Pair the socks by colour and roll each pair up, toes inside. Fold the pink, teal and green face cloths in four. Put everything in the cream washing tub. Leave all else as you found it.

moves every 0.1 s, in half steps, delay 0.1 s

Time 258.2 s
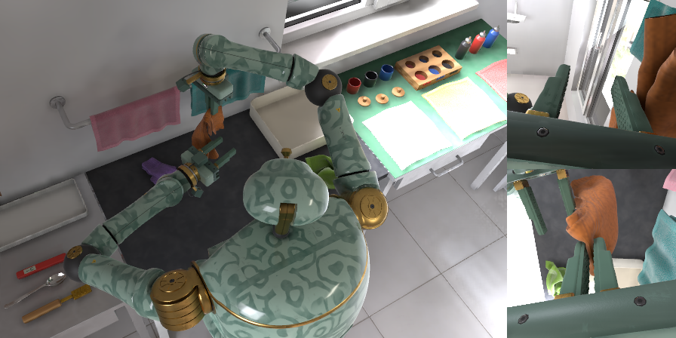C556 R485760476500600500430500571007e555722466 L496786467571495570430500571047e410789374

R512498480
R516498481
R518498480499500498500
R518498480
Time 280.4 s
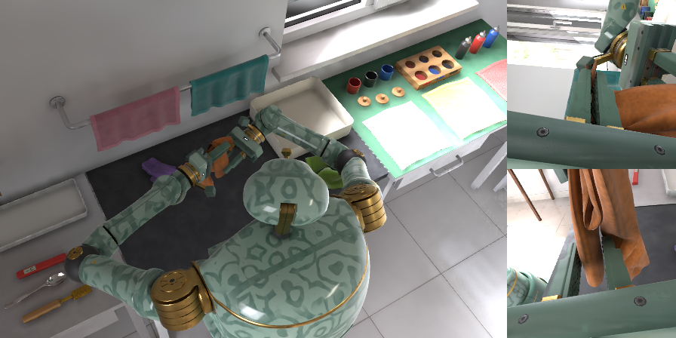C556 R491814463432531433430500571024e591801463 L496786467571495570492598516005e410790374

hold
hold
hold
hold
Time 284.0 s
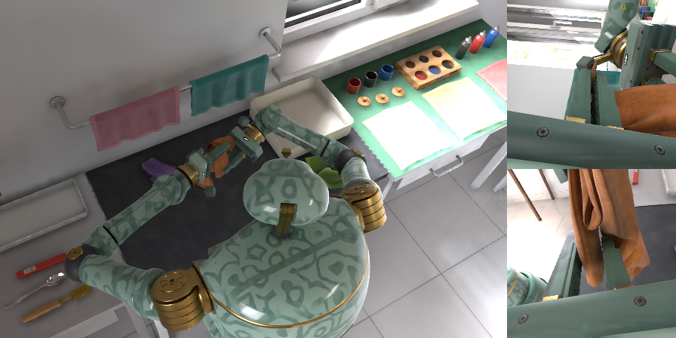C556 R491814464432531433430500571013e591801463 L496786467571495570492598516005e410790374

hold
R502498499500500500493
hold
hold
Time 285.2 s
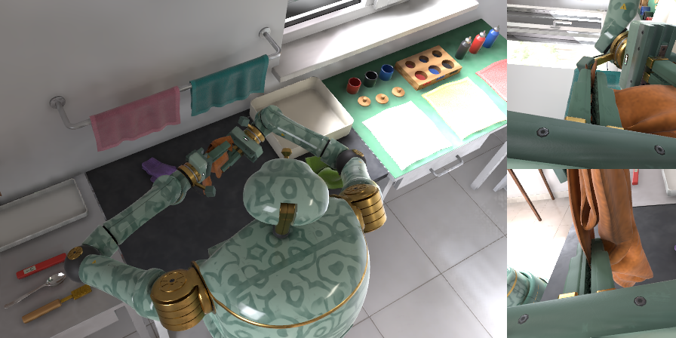C556 R491814463432531433430500571003e591801463 L496786467571495570492598516005e410790374

R500504500
R500508500
R502510499
R502510499
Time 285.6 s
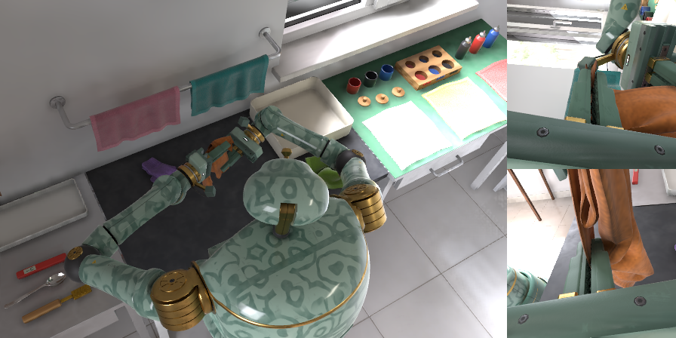C556 R491814464433531433430500571003e590802463 L496786467571495570492598516005e410790374

R502512499
R500512500
R500512500
R502512499
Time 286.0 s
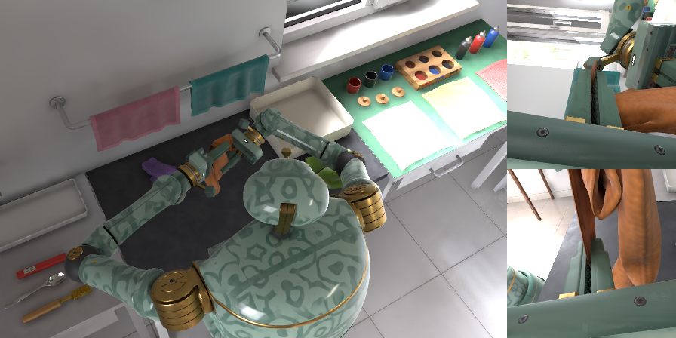C556 R491817464432531433430500571003e590802462 L496786467571495570492598516005e410790374

R502512499
R502512499502502499500
R500514500
R502514499
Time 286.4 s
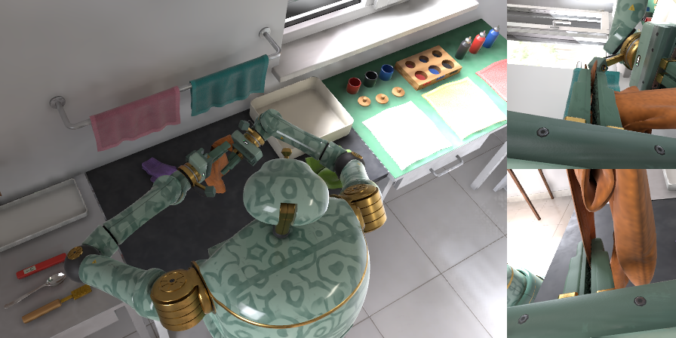C556 R491819464432531433430500571003e590803461 L496786467571495570492598516005e410790374

R502514499500500500500
R502516499
R501516497
R499510498
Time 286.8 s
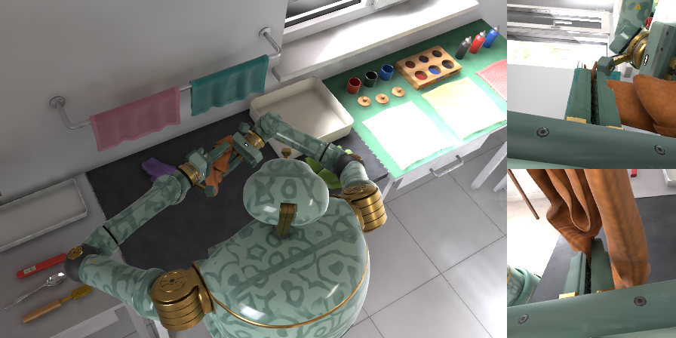C556 R491822464432531434430500572003e590804461 L496786467571495570492598516004e410790374

hold
hold
hold
hold
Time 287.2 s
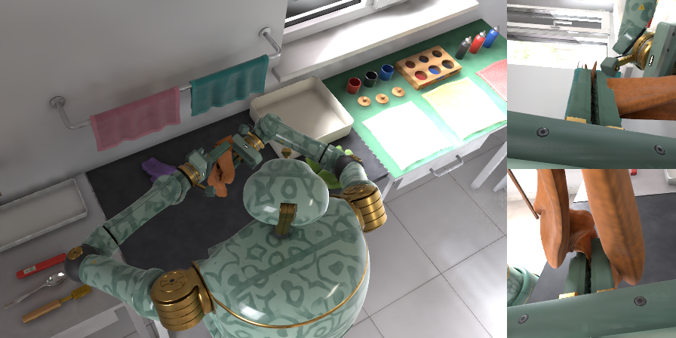C556 R491823464432531434430500572003e590805460 L496786467571495570492598516004e410790374

hold
hold
hold
hold
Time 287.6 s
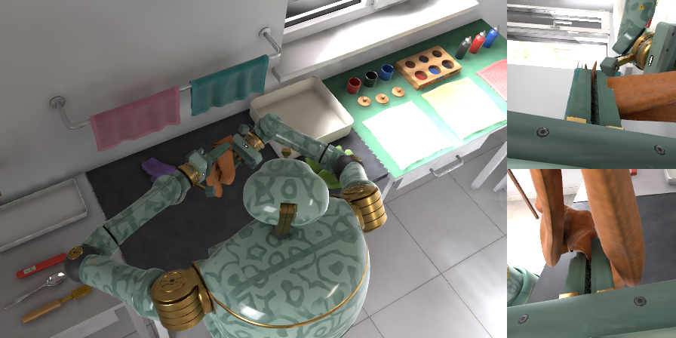C556 R491823464432531434430500572003e590805460 L496786467571495570492598516004e410790374

hold
hold
hold
hold
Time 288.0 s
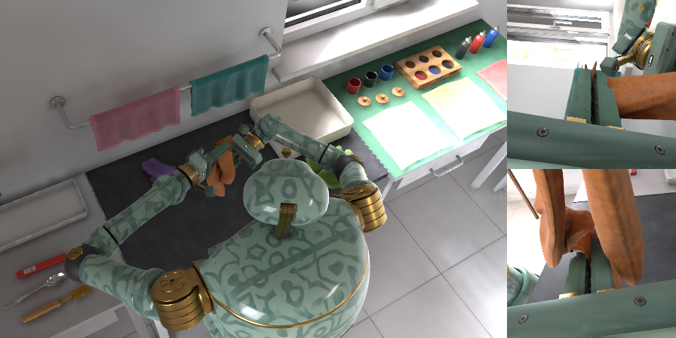C556 R491823464432531434430500572003e590805460 L496786467571495570492598516004e410790374

hold
hold
hold
hold
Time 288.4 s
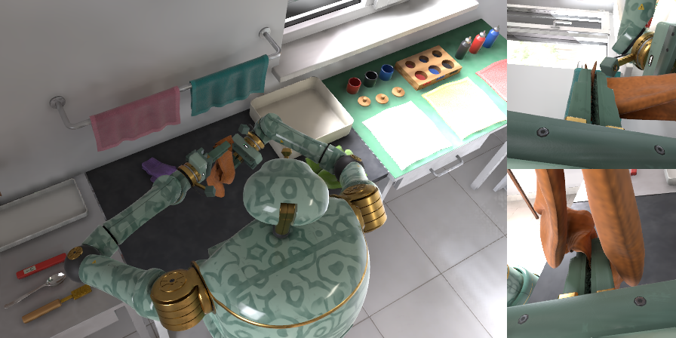C556 R491823464432531434430500572003e590805460 L496786467571495570492598516004e410790374

hold
hold
hold
hold
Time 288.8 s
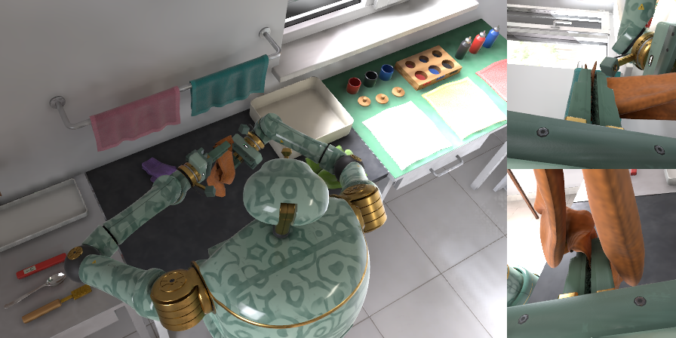C556 R491823464432531434430500572003e590805460 L496786467571495570492598516004e410790374

hold
hold
hold
hold
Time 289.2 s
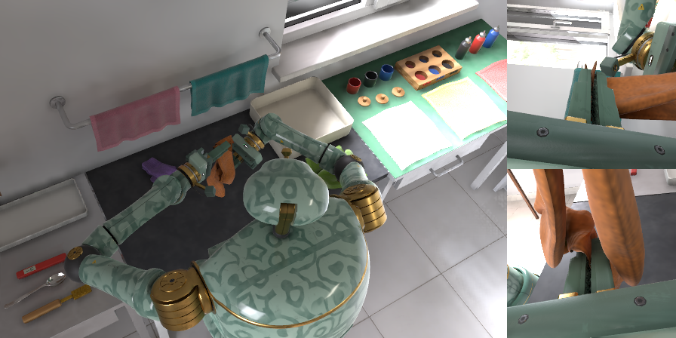C556 R491823464432531434430500572003e590805460 L496786467571495570492598516004e410790374

hold
hold
hold
hold
hold
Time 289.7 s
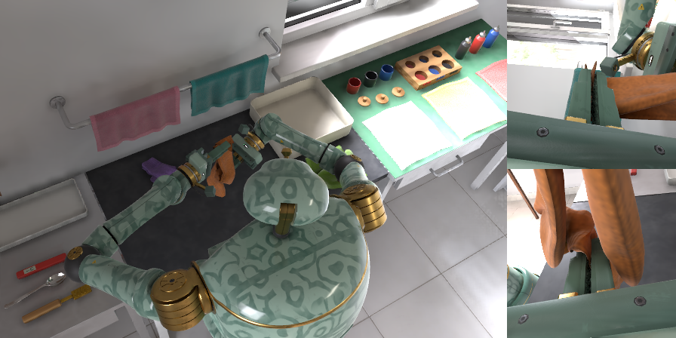C556 R491823464432531434430500572003e590805460 L496786467571495570492598516004e410790374

R504508500
R507516502
R510526503
R512532504
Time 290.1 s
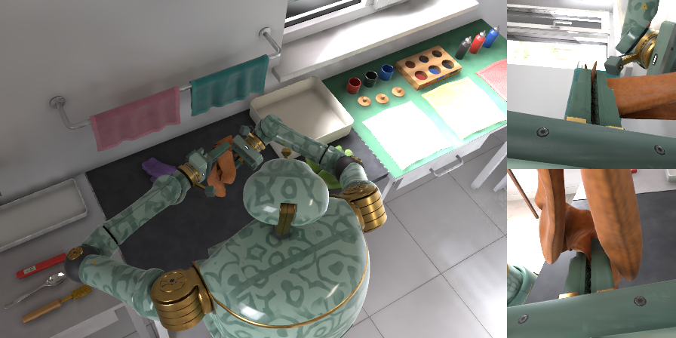C556 R492826464432531434430500572003e590805460 L496786467571495570492598516004e410790374

R514536503
R516534502500500500510
R517528504500498500508
R516518509500498500519
